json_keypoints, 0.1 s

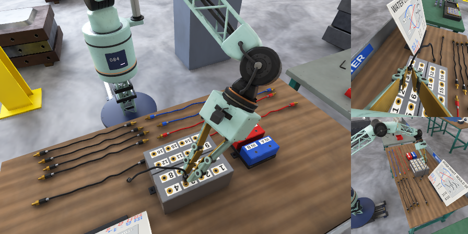R 1101 32 167, 12 -58 -81, -98 -21 0, 16. Base. Camera 1355 -116 721, -63 26 -73, 41 91 -3
{"arm": {"points": [1086.2, 101.5, 264.4, 1118.3, 36.1, 167.4, 1082.8, 28.5, 167.5]}, "base": [0.0, 0.0, 0.000]}

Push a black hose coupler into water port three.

{"arm": {"points": [1086.3, 102.5, 257.3, 1110.6, 35.4, 160.4, 1091.1, 31.2, 160.5]}, "base": [-0.1, 0.0, 0.000]}
